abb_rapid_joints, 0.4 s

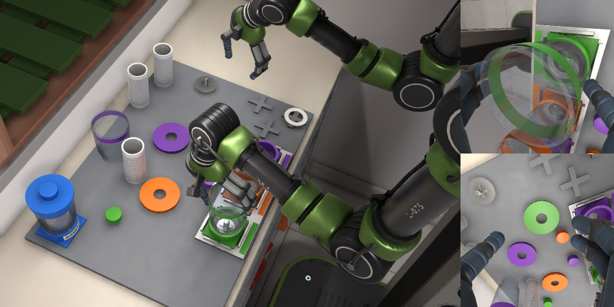R joints -3 0 111 -13 -73 -160, 522 -222 1019, 0 0 -100, -96 29 0, 72, tips 0 -45 145, 12 44 146, -12 44 147. L joints -16 1 97 -2 -88 -167, 402 114 933, -50 3 -87, 86 -5 -50, 97, tips 0 59 145, 12 -55 146, -12 -55 146. Torso joints 787. Base. Camera 233 692 1918, 18 -57 -80, -91 -41 9
T_ROB_R: MoveAbsJ [-3.1,0.4,110.9,-13.3,-73.2,-160.5], vmax, fine, tool0;
T_ROB_R: g_MoveTo 72.1;
T_ROB_R: Set_thumb [0.0,-44.9,145.3];
T_ROB_R: Set_index [11.5,44.4,146.5];
T_ROB_R: Set_middle [-11.5,44.3,146.5];
T_ROB_L: MoveAbsJ [-16.4,0.8,96.8,-2.5,-87.9,-167.0], vmax, fine, tool0;
T_ROB_L: g_MoveTo 96.9;
T_ROB_L: Set_thumb [0.0,59.3,144.9];
T_ROB_L: Set_index [11.5,-54.7,146.0];
T_ROB_L: Set_middle [-11.5,-54.8,146.0];
Set_torso [787.0];
Set_base [0.0,0.0,0.0];

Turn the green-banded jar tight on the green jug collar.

T_ROB_R: MoveAbsJ [-3.1,0.3,111.0,-13.3,-73.2,-160.5], vmax, fine, tool0;
T_ROB_R: g_MoveTo 72.4;
T_ROB_R: Set_thumb [0.0,-44.7,145.3];
T_ROB_R: Set_index [11.5,44.7,146.4];
T_ROB_R: Set_middle [-11.5,44.8,146.5];
T_ROB_L: MoveAbsJ [-12.5,-1.4,99.4,-6.9,-90.6,-137.3], vmax, fine, tool0;
T_ROB_L: g_MoveTo 115.6;
T_ROB_L: Set_thumb [0.0,67.2,145.0];
T_ROB_L: Set_index [11.5,-65.7,146.0];
T_ROB_L: Set_middle [-11.5,-67.1,145.9];
